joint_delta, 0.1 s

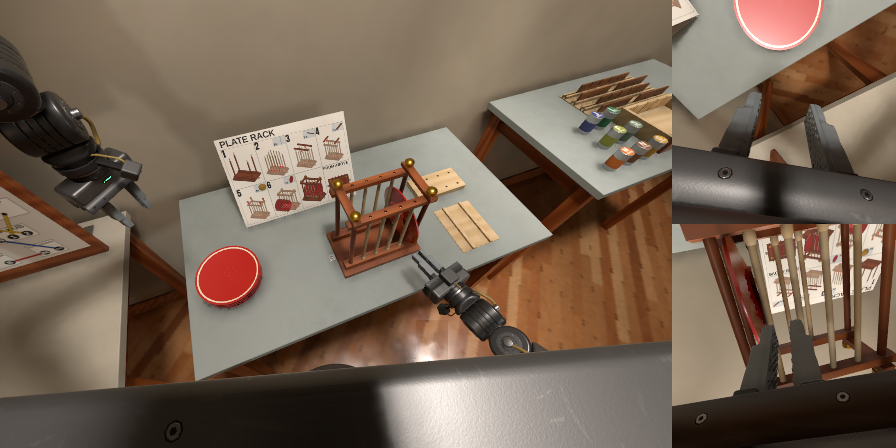R joints -15 37 -29 98 10 16 24, 444 -261 911, 88 48 -8, -48 88 -5, 13. L joints 118 50 -127 111 -69 11 -149, 480 380 1133, 0 0 -100, -89 45 -1, 40. Torso joints 895. Base. Head -4 56. Camera 119 -6 1579, 56 -4 -83, -8 -100 0

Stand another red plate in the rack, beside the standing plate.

R502483453531500477395501 L500500500501500500500500 B500500500 E501500
